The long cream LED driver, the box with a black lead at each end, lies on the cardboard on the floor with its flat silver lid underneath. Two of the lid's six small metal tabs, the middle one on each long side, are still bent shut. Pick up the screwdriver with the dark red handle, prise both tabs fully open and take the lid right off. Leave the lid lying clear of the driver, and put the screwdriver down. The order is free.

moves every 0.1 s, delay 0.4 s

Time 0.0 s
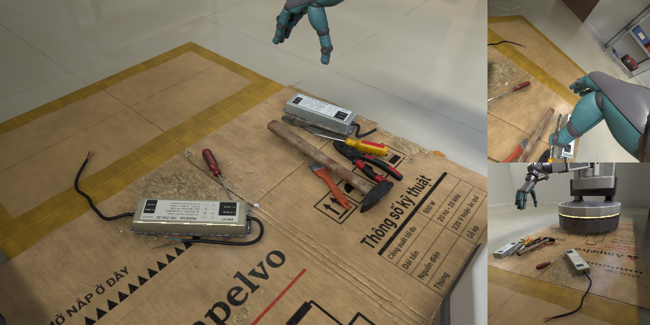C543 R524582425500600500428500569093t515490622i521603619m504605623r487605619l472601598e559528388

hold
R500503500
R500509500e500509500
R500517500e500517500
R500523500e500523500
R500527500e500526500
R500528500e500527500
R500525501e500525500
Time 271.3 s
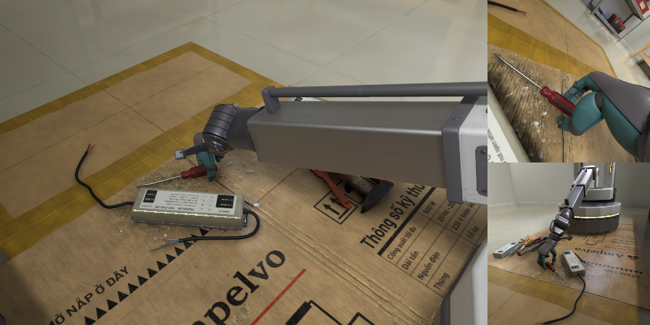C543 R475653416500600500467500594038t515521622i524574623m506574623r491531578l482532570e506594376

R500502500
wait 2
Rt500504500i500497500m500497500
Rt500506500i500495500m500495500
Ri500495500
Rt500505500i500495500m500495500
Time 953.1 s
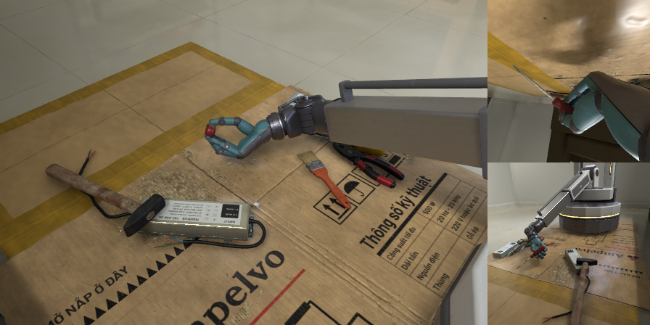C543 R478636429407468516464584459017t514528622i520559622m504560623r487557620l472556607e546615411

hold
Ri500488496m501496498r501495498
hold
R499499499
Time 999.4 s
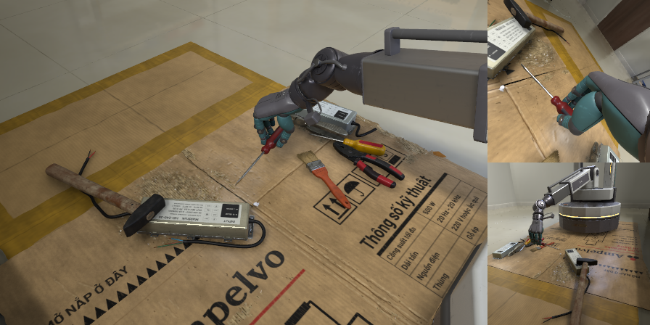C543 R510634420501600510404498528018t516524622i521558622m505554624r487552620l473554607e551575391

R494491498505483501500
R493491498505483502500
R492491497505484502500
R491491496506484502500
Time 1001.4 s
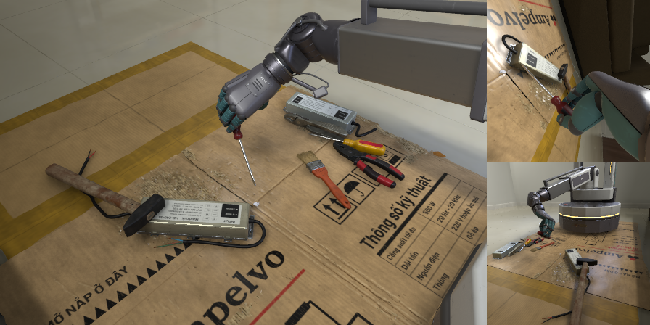C543 R489617411453583531439496421018t516524622i521558622m505554624r487552620l473554607e541569399

R492501490506487510500t501525491
R491502490506488510500
R491502490506488511500
R491502490506488512500
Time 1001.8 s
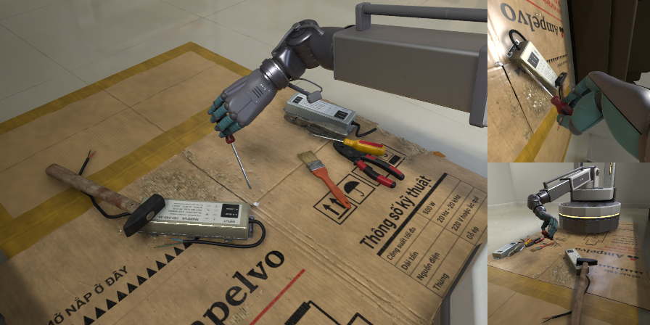C543 R485617407438573527457497410018t516524622i521558622m505554624r487552620l473554607e540572400

R491502490507489512500
R491502490507489512500
R491502490506489512500
R490502490506490513500
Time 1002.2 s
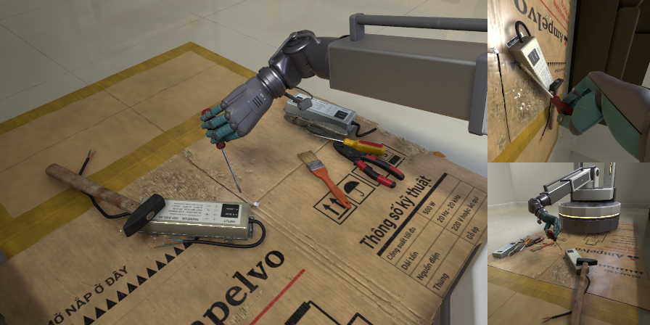C543 R481617402423560521474501403017t516524622i521558622m505554624r487552620l473554607e539577400

R490502490506491514500
R490503490507492514500
R491503490506492513500
R492502492505494511500
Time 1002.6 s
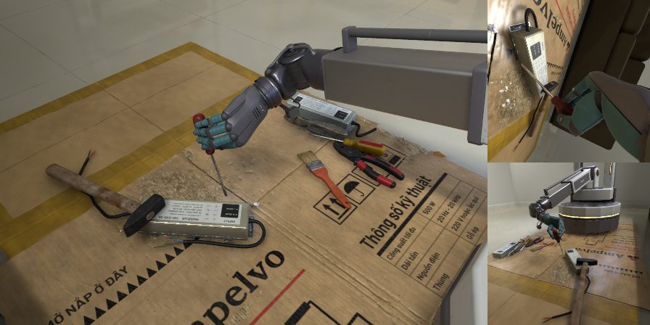C543 R477617398411544513489507401017t516524622i521558622m505554624r487552620l473554607e536582400

R495501494503496508500
R497501497
R499500499
hold
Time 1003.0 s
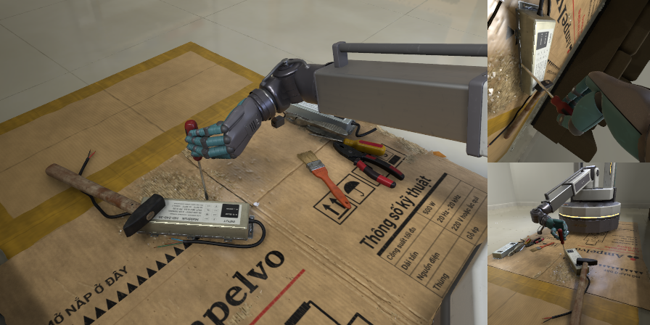C543 R472618393403525506498515401017t516524622i521558622m505554624r487552620l473554607e534589399

hold
hold
hold
hold
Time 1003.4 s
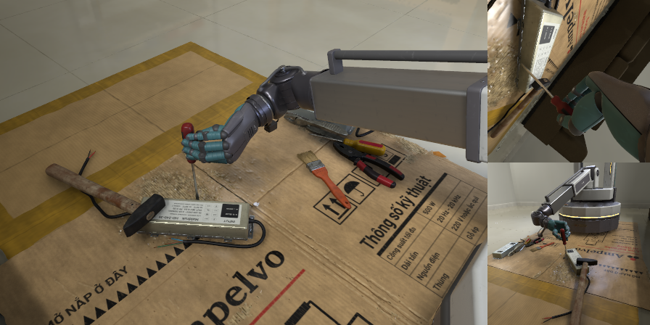C543 R471618392402520504500517401017t516524622i521558622m505554624r487552620l473554607e534590399

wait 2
R500501498502500501500
R501502495504500501500t500524492i499492498m499487493
R501503493504499501500
R501503493504499501500
R501503494504500501500m504490495
R501502495504500501500
R501503496
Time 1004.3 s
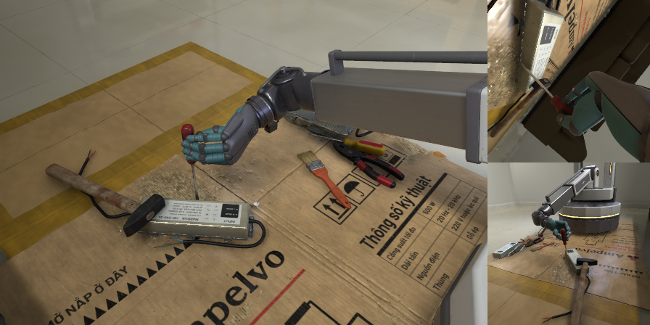C543 R471618391402519504500520402017t516524622i521558622m502554623r487552620l473554607e534590397

R500504497502500501500m501488494
R500504498
R500504499500500500500
hold
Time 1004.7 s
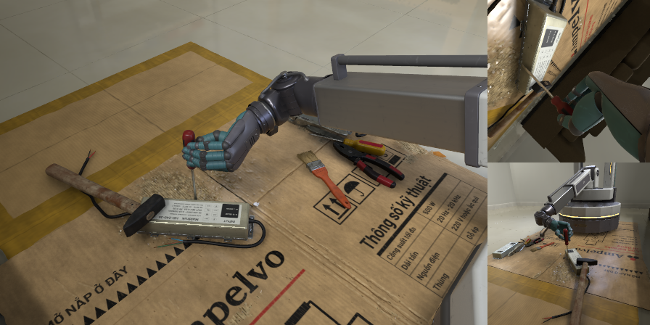C543 R472619388402518505500526403017t516524622i521558622m504554624r487552620l473554607e535590394

hold
hold
hold
hold
